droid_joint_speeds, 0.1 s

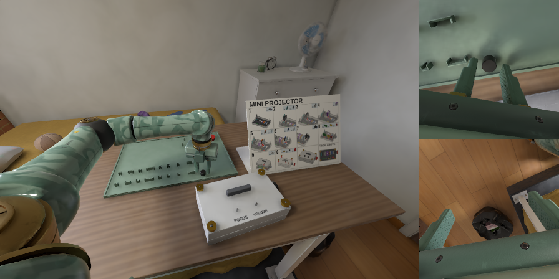R joints 65 85 -35 115 146 -137 47, 401 -442 981, 0 0 -100, -56 83 0, 110. L joints 85 58 -78 101 115 -107 -80, 514 320 837, 0 0 -100, 40 -92 0, 34. Torso joints 233. Base. Head 36 35. Camera 184 51 1283, 66 47 -58, 58 -81 0

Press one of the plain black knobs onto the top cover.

[0.00, 0.00, 0.00, 0.00, 0.00, 0.00, 0.00, 0.00, -0.03, -0.01, -0.01, 0.01, -0.05, 0.04, 0.00, 0.69, 0.000, 0.000, 0.000, 0.00, 0.00, 0.00]
